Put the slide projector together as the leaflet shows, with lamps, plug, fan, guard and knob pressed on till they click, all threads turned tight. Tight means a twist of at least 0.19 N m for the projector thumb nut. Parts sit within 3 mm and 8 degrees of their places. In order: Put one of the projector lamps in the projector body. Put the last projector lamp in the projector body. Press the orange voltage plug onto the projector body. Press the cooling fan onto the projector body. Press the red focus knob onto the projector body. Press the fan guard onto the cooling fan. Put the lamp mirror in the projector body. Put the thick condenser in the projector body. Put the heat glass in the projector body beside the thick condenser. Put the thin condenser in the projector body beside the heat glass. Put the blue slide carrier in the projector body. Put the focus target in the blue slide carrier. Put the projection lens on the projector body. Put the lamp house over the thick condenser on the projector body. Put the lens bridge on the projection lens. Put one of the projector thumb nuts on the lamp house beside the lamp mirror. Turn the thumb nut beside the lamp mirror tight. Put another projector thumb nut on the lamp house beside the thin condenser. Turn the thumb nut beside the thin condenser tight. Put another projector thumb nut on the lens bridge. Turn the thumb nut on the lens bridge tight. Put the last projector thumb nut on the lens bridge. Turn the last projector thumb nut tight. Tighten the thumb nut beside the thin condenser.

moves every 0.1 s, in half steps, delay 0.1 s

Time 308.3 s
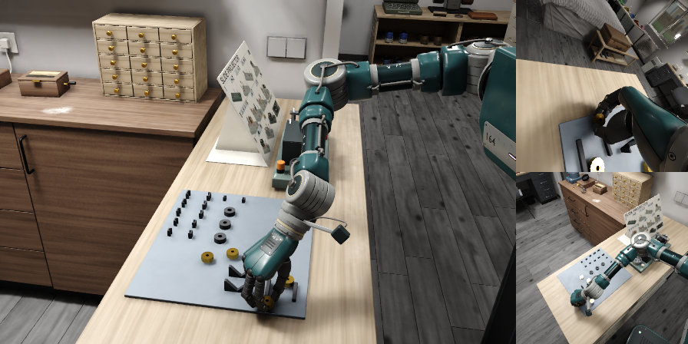C530 R510673421500600500420500439018t515530624i524562626m506564625r490542557l478542551e543594513

hold
hold
R503484500
R503466502e496474505
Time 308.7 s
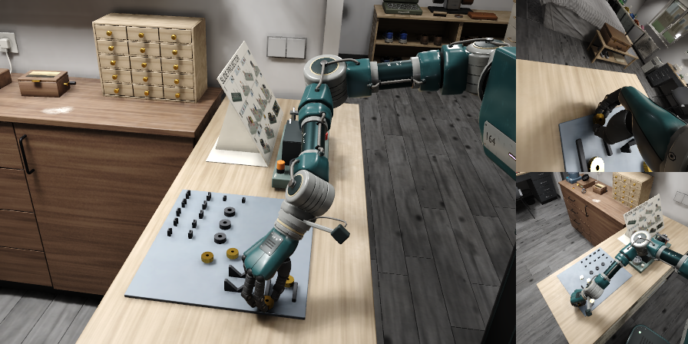C530 R510673422500600500420500440018t515530624i524562626m506564625r490542556l478542551e543593513

R505452519499498502500
R507448543500494500500
R511452571500488500500
R514460594500484500500e528460595
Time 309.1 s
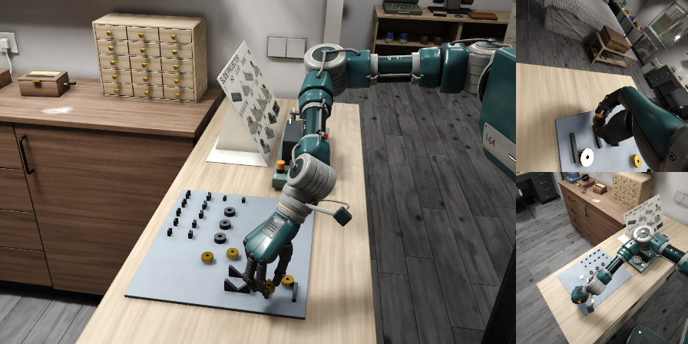C530 R511663428500600499422499437018t515530624i524562626m506564625r490542556l478542551e545585524

R515466605500482500500e538458602
R514466607500482500500
R517470606503482500500
R519468607503482500500e562460590
